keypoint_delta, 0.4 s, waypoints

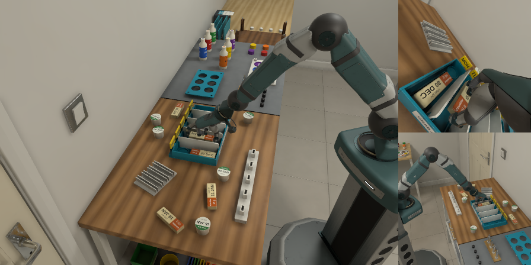R 15 812 907, 0 99 15, -99 -3 17, 57, tips 16 7 124, 21 42 64, 3 117 124. Base. Camera 866, -1 65 76, 100 1 0

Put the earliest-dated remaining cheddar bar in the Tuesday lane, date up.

R500524500485499503514500498t500510500i500499501m501490503 B500500500
